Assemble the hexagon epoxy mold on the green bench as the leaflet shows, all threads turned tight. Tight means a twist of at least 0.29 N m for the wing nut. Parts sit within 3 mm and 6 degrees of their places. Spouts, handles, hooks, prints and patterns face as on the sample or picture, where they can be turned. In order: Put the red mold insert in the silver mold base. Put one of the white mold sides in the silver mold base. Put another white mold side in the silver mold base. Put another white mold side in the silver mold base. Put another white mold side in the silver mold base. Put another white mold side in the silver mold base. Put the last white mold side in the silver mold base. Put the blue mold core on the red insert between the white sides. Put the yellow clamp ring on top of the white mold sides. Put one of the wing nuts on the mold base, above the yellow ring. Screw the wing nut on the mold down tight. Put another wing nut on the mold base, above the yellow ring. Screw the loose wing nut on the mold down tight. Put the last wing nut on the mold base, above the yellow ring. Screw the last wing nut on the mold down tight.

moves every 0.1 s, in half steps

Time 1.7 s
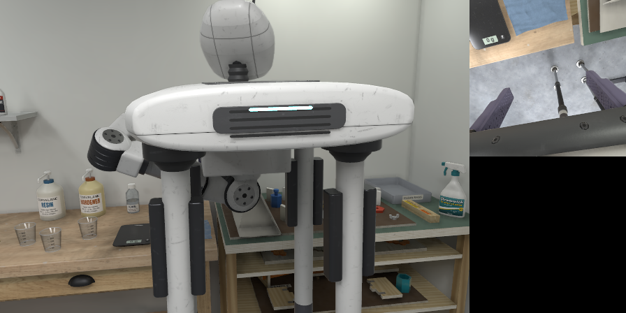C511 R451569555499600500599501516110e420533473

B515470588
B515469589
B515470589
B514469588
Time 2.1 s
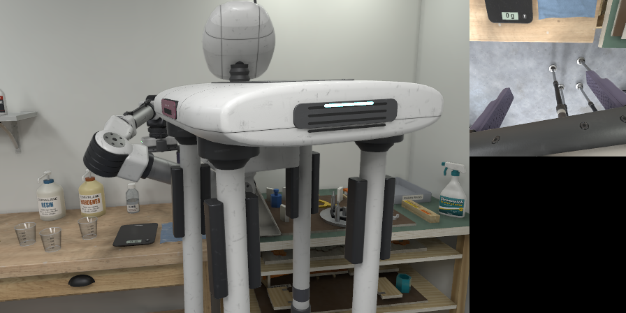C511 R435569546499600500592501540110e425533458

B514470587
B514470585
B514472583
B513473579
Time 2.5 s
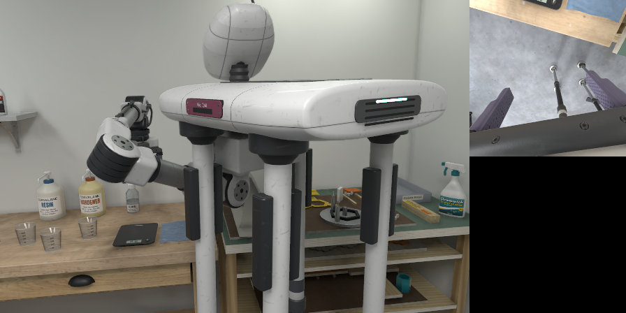C511 R422569533499600500580501560110e433533446

B512474576
B511475571
B510477566
B510479560
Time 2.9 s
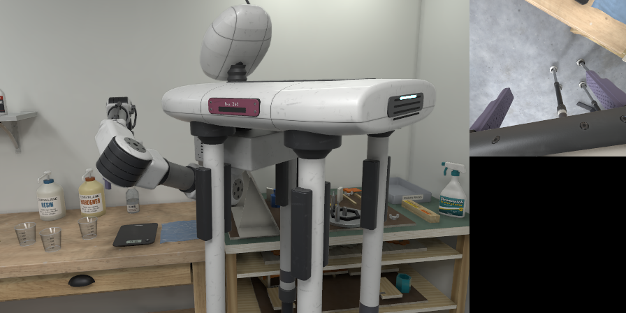C511 R414569520499600500566501575110e442533437

B509481555
B507483548
B506486541
B505488534
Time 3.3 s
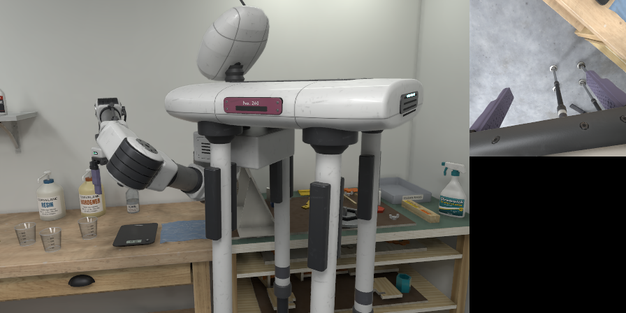C511 R409569510499600500555501584110e449533432

B504491527
B502493519
B501496511
hold
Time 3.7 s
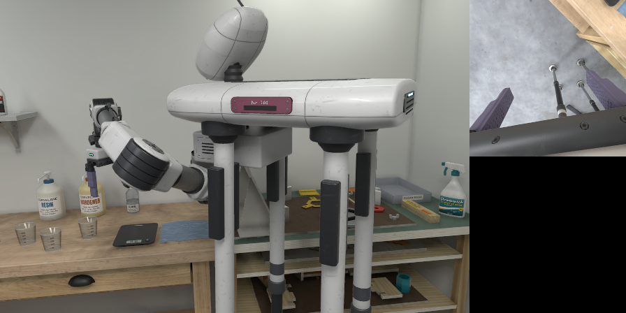C511 R408569506499600500550501587110e452533430

B496497500
B491492499
B484486500
B478481500
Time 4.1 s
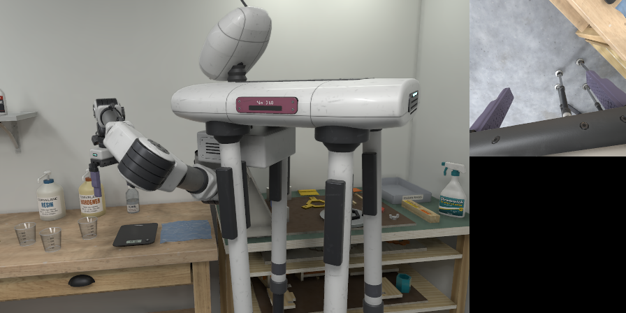C511 R412569506499600500550501587110e456533431

B472477500
B467473500
B462469500
B457465500
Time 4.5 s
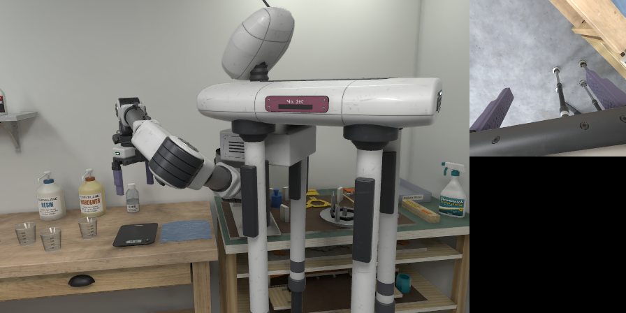C511 R428569509499600500550501587110e472533433

B453462500
B450459500
B448457500
B445455500
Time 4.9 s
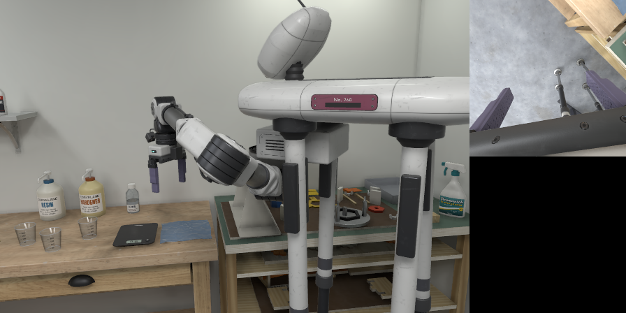C511 R453569513499600500550501587110e497533437

B444454500
B442453500
B442452500
B442452500
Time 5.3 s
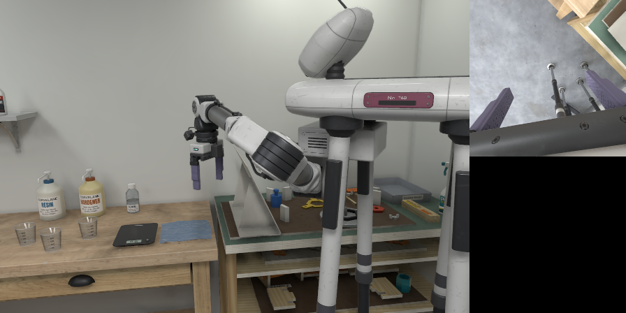C511 R482569518499600500550501587110e526533442

B444453500
B446455500
B448457500
B451460500
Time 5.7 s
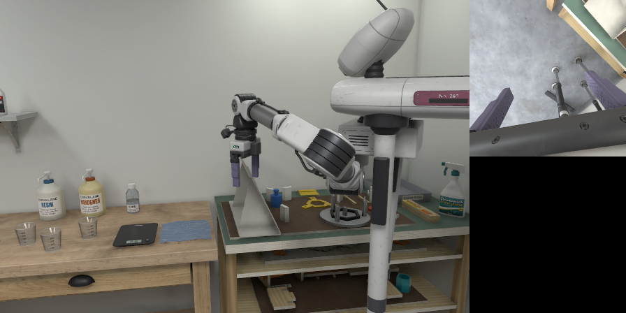C511 R507569523499600500550501587110e554533447

B454463500
B458466500
B462469500
B468473500
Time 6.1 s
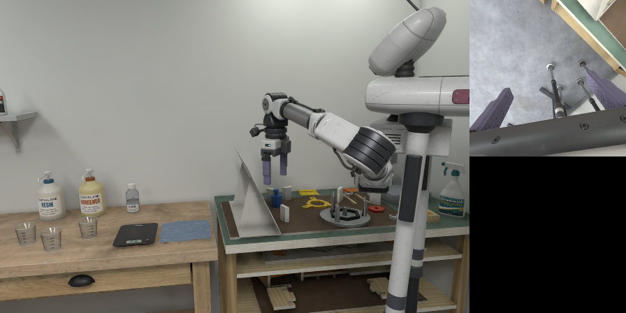C511 R530569526499600500550501587110e576533451

B473478500
B479483500
B485488500
B491492500
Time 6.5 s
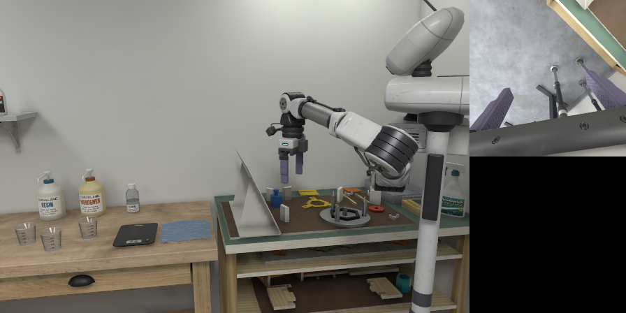C511 R544569529499600500550501587110e588533453

hold
hold
hold
hold
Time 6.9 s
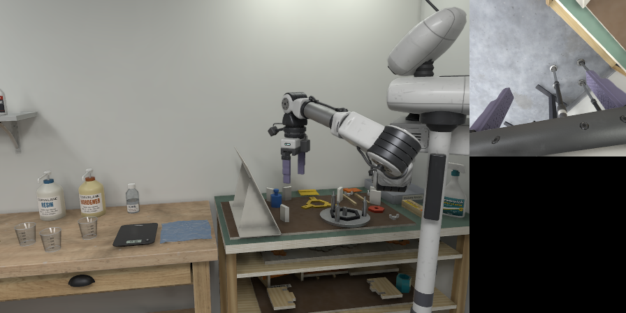C511 R545569529499600500550501587110e589533453

hold
R508502511500502500471
R518506527500504500500
R538512554500510500500
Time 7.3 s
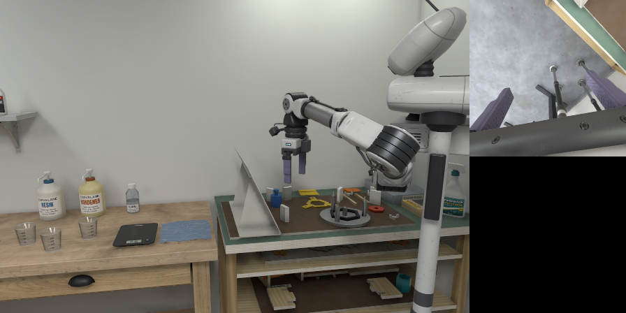C511 R546569530499600500550501586110e588532453

R553518578500514500500e451494527
R566522597500516500500e427496540
R572524607500518500500e405502558
R578524610501518498500e396498576
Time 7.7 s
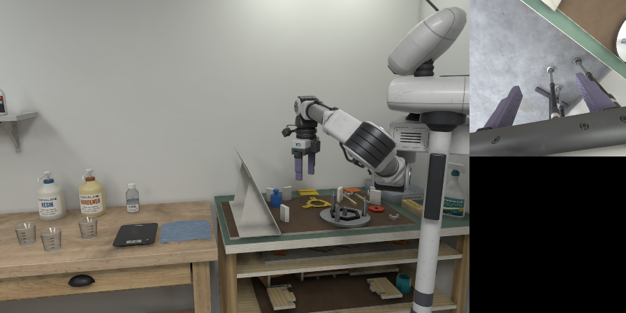C511 R559574549499600499559501580081e575531461

R579526610501518498500e387504594
R580526609501518498500e391498613
R583528608501518498500e392504632
R587526603500518500500e400506649
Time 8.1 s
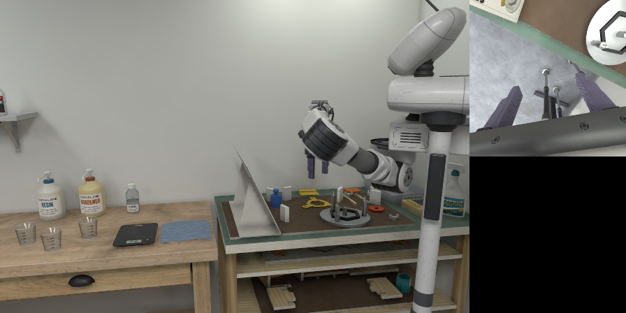C511 R573578567499600499568501573081e554531483

R592526599500518500500e407518666
R599526593501516498500e424526681
R602526591501514498500e448516682
R605526585501514498500e473514685
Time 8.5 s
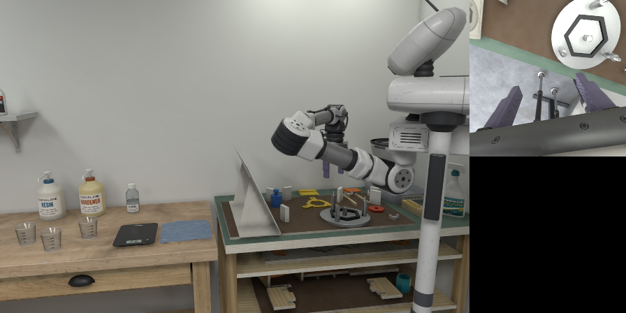C511 R594584588500600499577501564081e538534518

R607526582502514501500e492518688
R610528579502514501500e512518684
R610526579501514498500e535508673
R610526579501514498500e547520666
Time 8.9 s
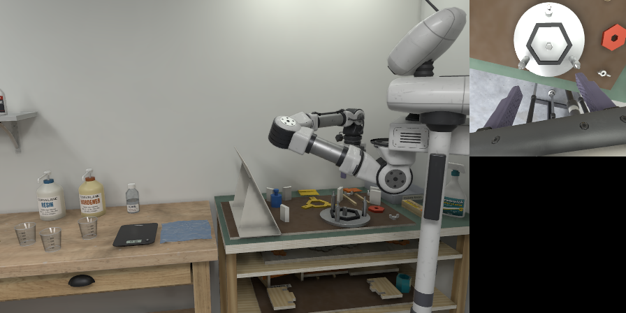C511 R615589604499600499583501556081e540536554

R609526578500514500500e562520655
R609528578502514501500e576512640
R607528577503512499500e584500619
R601528572503512499500e583506603
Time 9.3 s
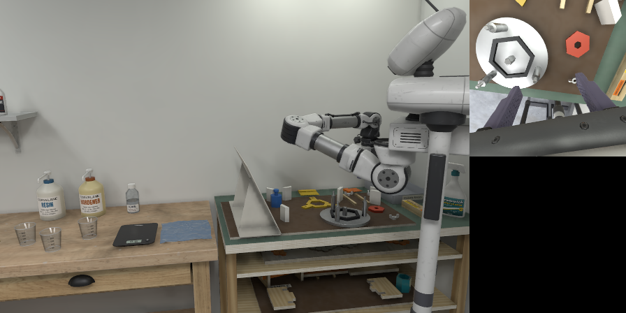C511 R637595619499600499588501548081e555538583

R588530566501510498500e576510585
R561530548501508498500
R535526528
R513514513502502501500
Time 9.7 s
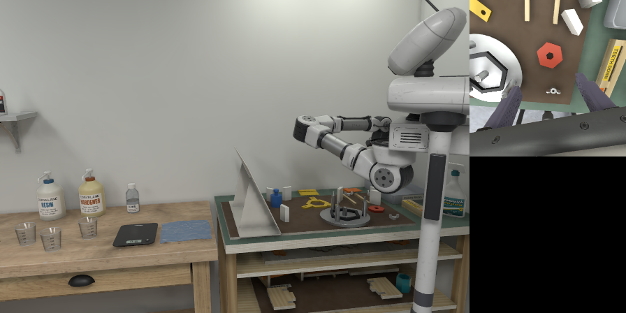C511 R651600629500600500590500543081e566540596

hold
R499500502
hold
hold
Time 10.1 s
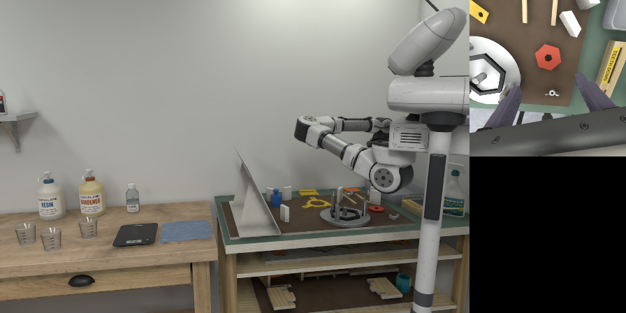C511 R651601629499600500590501543081e567540597

hold
R499512502
R500526504
R499552506
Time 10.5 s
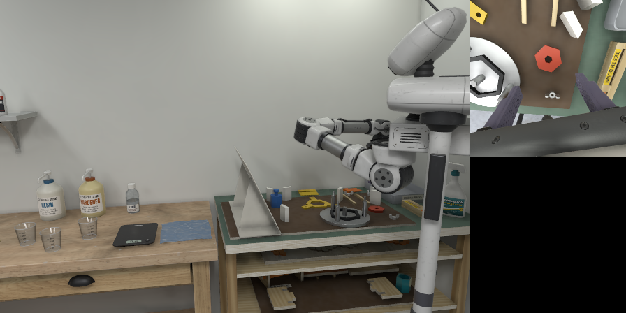C511 R651603630499600500590501543081e567542597

R499574506e499530511
R499586506
R500582504
R501576503
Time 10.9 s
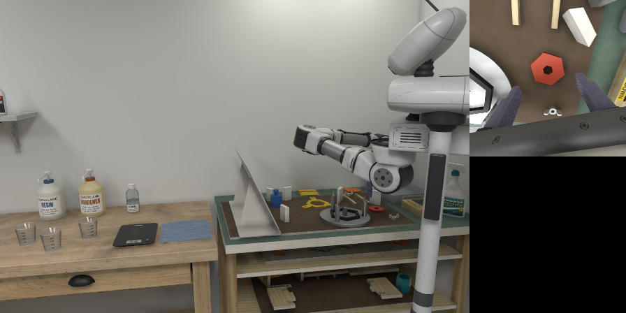C511 R651620631500600500590500543081e567549600

R499568502e500534509
R499554502e501524507
R500536500e504512504
R500518500e499508502
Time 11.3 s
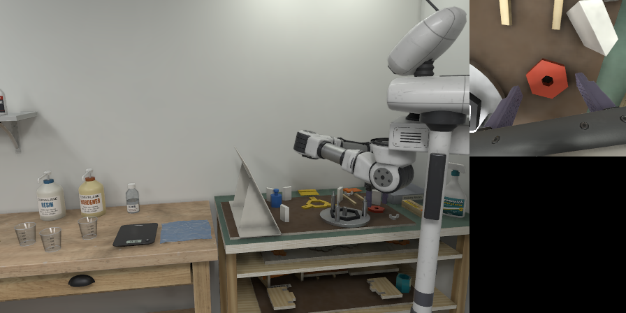C511 R651630631500600500590500543081e568554601

Re500504500
hold
hold
hold
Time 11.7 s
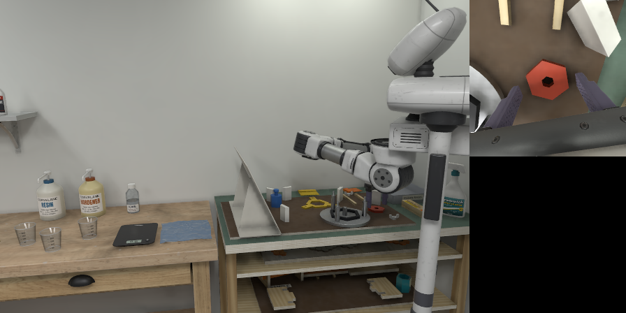C511 R651630631500600500590500543081e568555601

R500500500
R500502500500500500491
R500510500
R500518500501502498500
R500522500
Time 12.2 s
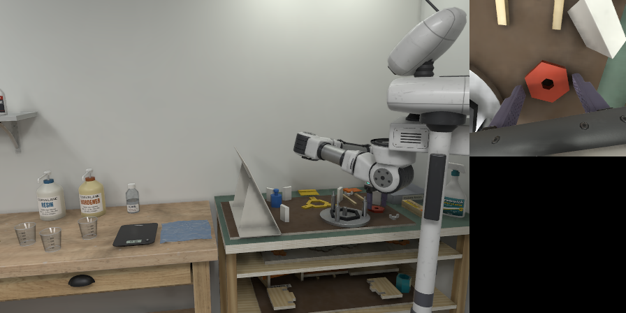C511 R651632631500600500590500543072e567556601

R500522500
R500514500
R500506500
hold
R500500500500500500486
hold
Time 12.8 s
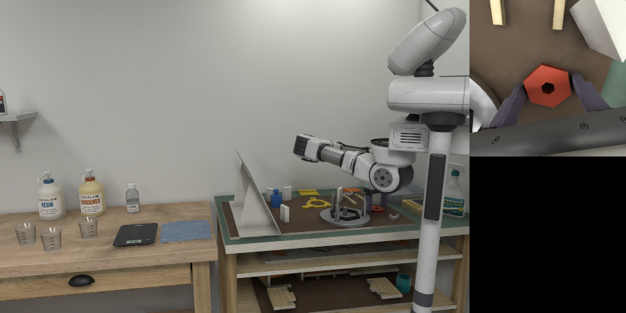C511 R651635631500600500591499542072e567558602

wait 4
R500500500500500500497
hold
hold
R498486499500498500500
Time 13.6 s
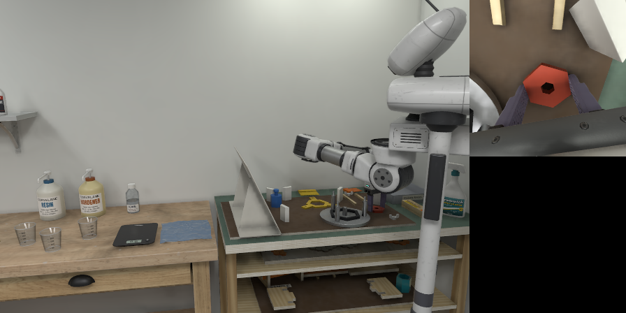C511 R651635631500600500591499542060e567558602

R491470496500496500500
R475442488500492500500e475464474
R457422479500486500500e461450456
R437406469500480500500e447442436
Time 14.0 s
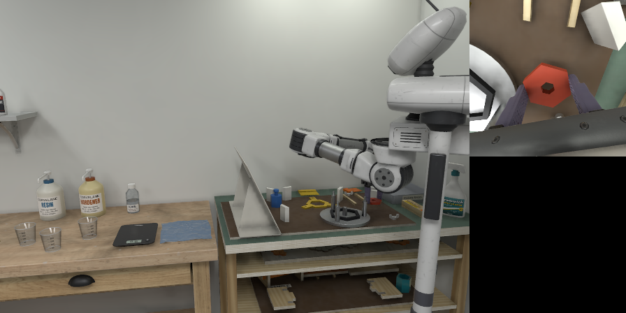C511 R645623628500600501587499549060e563551597

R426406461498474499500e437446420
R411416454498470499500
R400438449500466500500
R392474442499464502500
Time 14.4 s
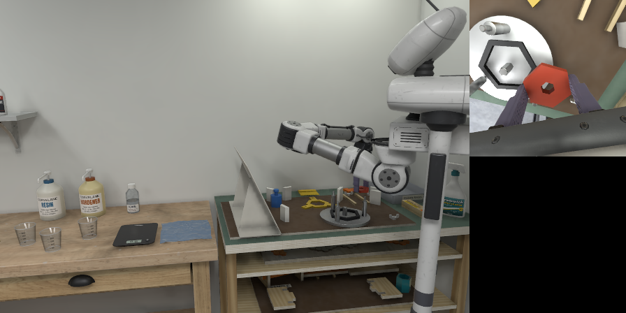C511 R627608619500600501575499566060e549542578

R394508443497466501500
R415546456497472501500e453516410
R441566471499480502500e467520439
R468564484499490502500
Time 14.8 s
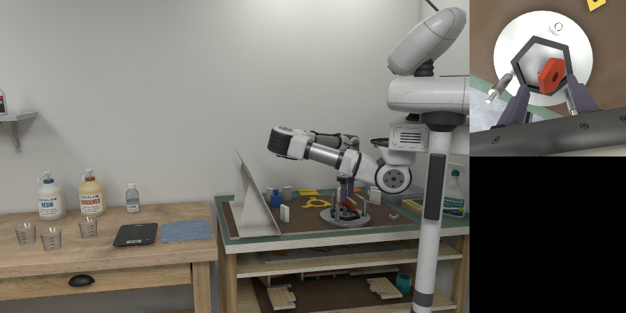C511 R611617611500600500562500578057e539545559

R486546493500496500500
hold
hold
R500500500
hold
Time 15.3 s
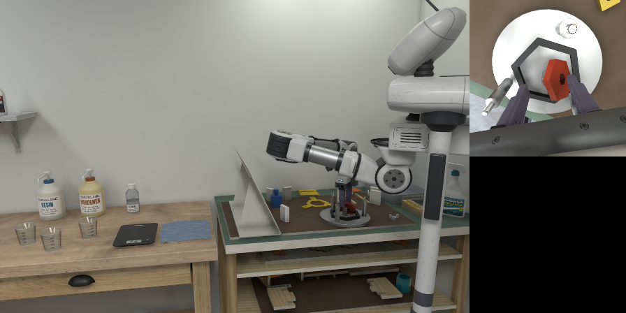C511 R610621610500600500562500579057e538548558

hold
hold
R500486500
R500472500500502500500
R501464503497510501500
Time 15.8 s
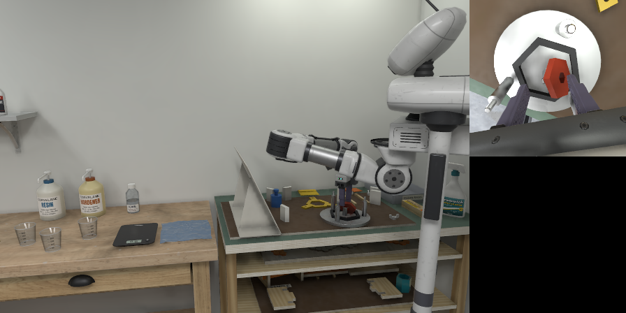C511 R610620610500600500562500579057e538547558

R503466504492522503521
R507480508486542506500
R510494512479560507500
R511504514474570507500e531506573
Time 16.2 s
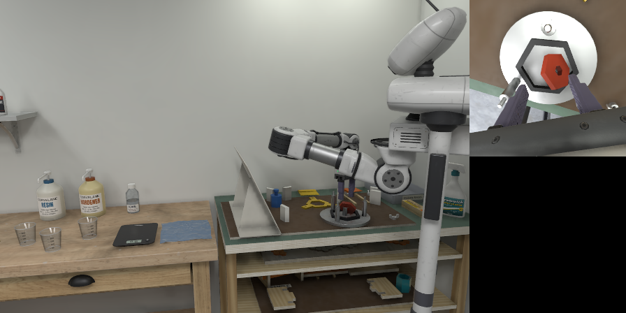C511 R611614611495600492580509559069e541546564

R511506514471572504500e535510573
R511508514470572501500e535514569
R512508512468570497500e533520563
R511508514467570495500e540518564
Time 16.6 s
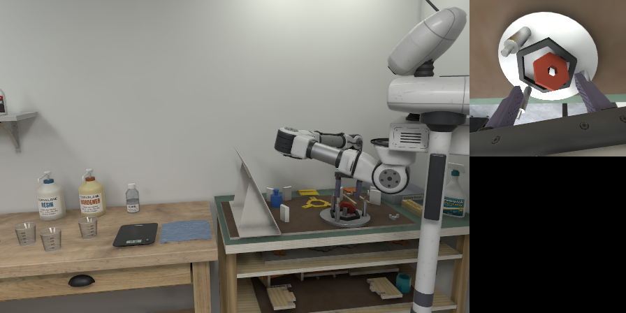C511 R614616614486596476598517512078e547548578

R513506515466568492500e545494558
R513506513465566489500e547488554
R512504512465562489500e549478549
R508504511471550490500e539490539
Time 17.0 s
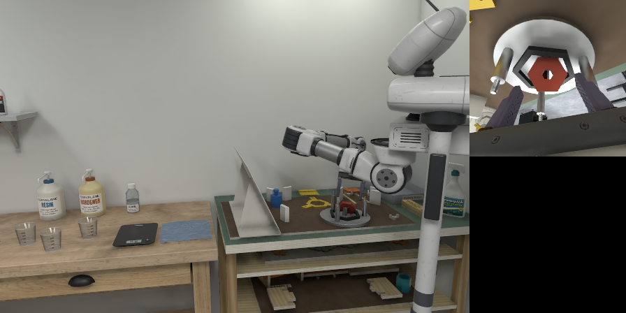C511 R616617617479590463595510469078e556547589

R505502509479536492500e527498527
R503502504489518495500
hold
hold
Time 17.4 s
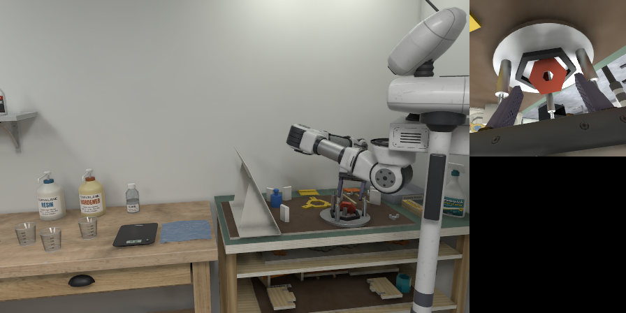C511 R617617618474586457586500449078e560547593

R500500500500500500500
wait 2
R497508496
R495514493
R494522490
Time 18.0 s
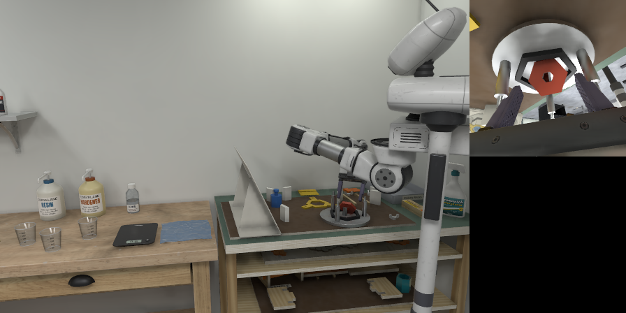C511 R616619617474586457586500449078e559548592

R493524488
R493526488
R491524487
R492522489
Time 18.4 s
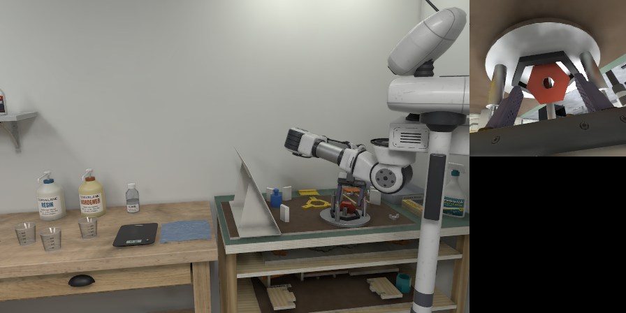C511 R615623615474586457586500449078e557551592

R494520490
R498512495
hold
R500500500
R500500500500500500487
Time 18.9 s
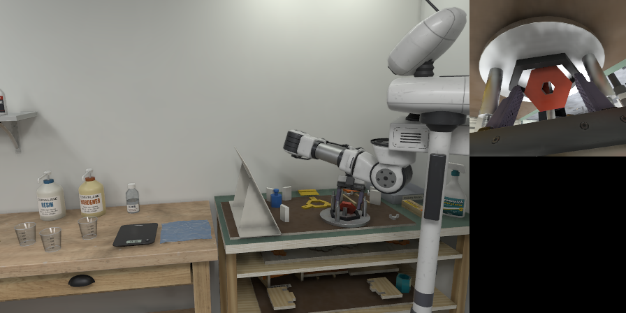C511 R614626614474586457586500449078e557552591

hold
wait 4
R500500500500500500494
hold
hold
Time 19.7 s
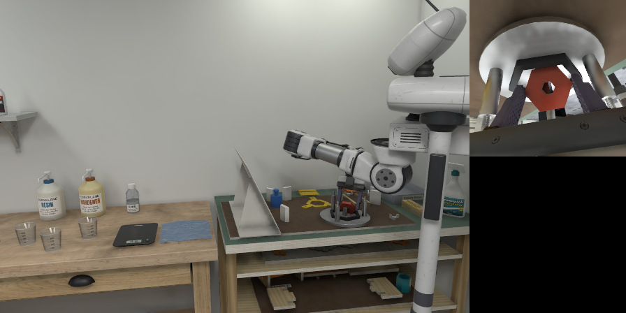C511 R614626614474586457586500449069e557552591

R500490500500504496500
R500478500501508489500
R500468500503514481500e479488474
R498468499503518475500
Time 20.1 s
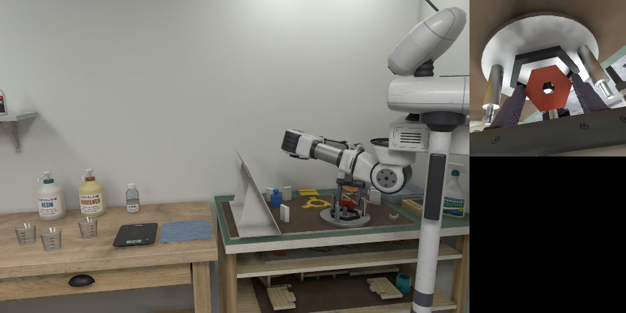C511 R614622614479589460582493443069e554551588

R497474496507530463500
R496482494510538452500
R495486493513544446500
R494490495516546445500
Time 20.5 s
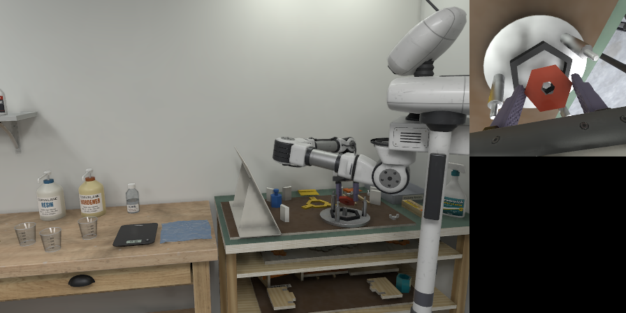C511 R613618613499595470558476422069e544556576

R496494494521548448500e451558418
R495498493524548452500
R495502493527546453500
R495506493529546454500
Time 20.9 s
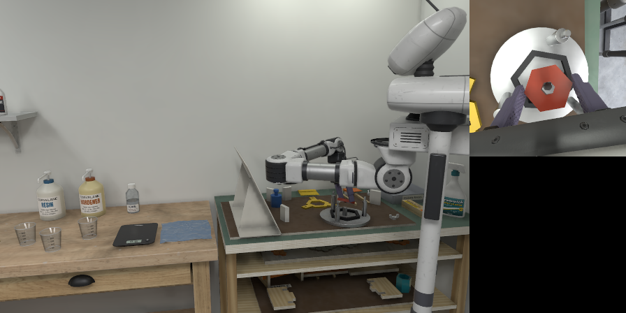C511 R612618612521596481526476407069e536569560

R493508492533546456500
R493510492534544459500
R496514494529536468500
R499518497522524478500
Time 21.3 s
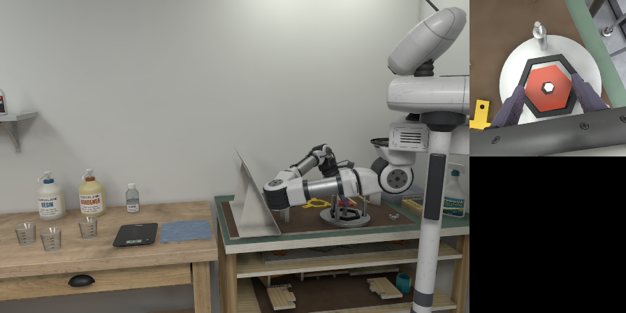C511 R611620610544589493490497401069e534587544

R500512500512512490500
R500506500e498502490
hold
hold
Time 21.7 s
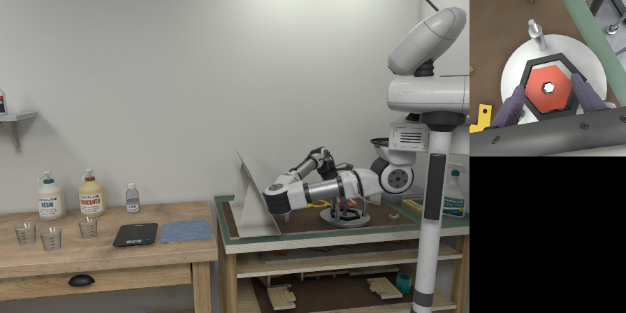C511 R611621610546588494487500401069e534590541

hold
R501502498
R501506498
R501510498
R500508500
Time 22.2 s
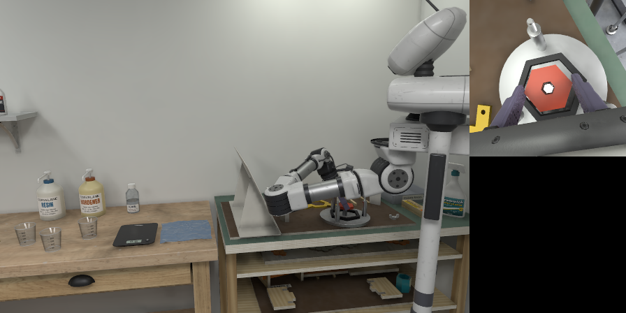C511 R611622610546588494487500401069e534591540

hold
hold
R499504502
hold
hold
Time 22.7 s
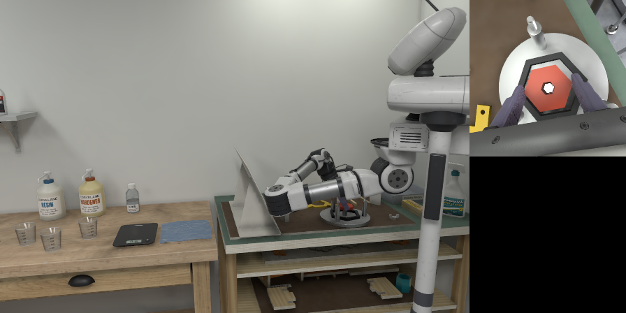C511 R611623610546588494487500401069e534591541

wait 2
R500506500
R500514500
R500518500
R500518500
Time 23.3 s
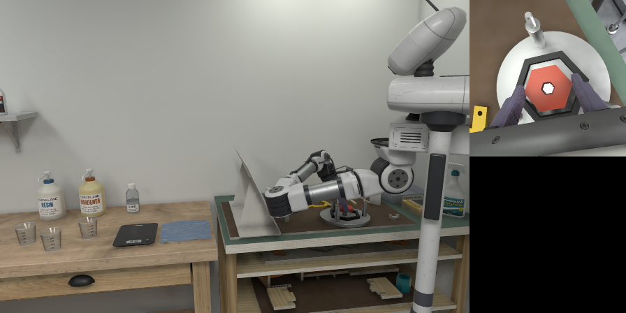C511 R611625610546588494487500401069e535592540

R501520498
R501520498
R501520498
R500518500
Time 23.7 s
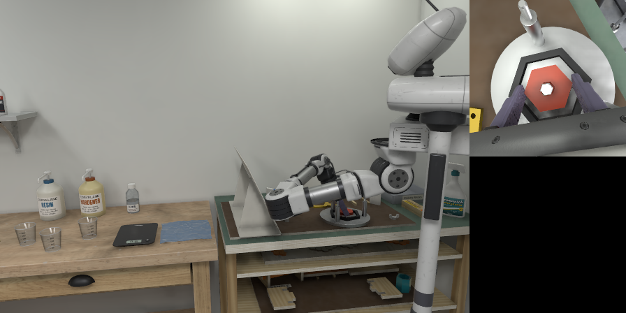C511 R611629610546588494487500401069e535595539

R500516500
R500512500
hold
hold
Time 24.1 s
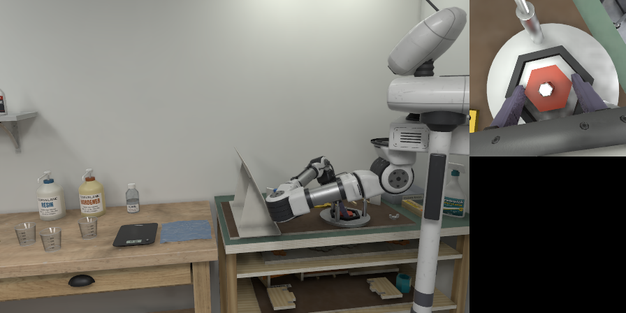C511 R611631610546588494487500401069e535596539

R500504500500500500510
R500504500500500500503
hold
hold
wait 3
